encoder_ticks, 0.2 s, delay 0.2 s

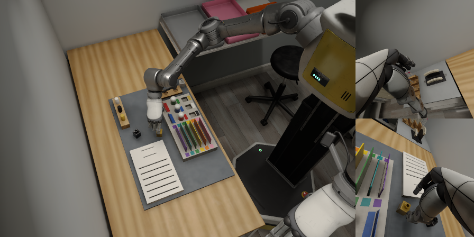R joints 14 56 -23 95 80 -55 -38, 578 -410 87, 1 3 -100, 63 77 3, 30, tips 13 18 134, 17 82 135, 6 47 80, -11 44 71. L joints 72 59 -36 117 66 -103 62, 647 223 557, 0 0 -100, -100 0 0, 104, tips 9 10 133, 25 -112 135, 7 -113 135, -11 -113 131. Torso joints 868. Base. Camera 920 199 1156, -34 -46 -82, -81 59 0
2208,2684,1791,3130,2956,1426,1619,30,13,18,134,17,82,135,6,47,80,-11,44,71,2864,2715,1639,3381,2798,880,2758,104,9,10,133,25,-112,135,7,-113,135,-11,-113,131,868,0,0,2048

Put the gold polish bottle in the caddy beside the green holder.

2207,2669,1784,3107,2950,1439,1601,22,13,25,134,17,73,134,6,47,78,-11,44,69,2864,2714,1639,3381,2799,880,2758,104,9,10,133,25,-112,135,7,-113,135,-11,-113,131,868,0,0,2048
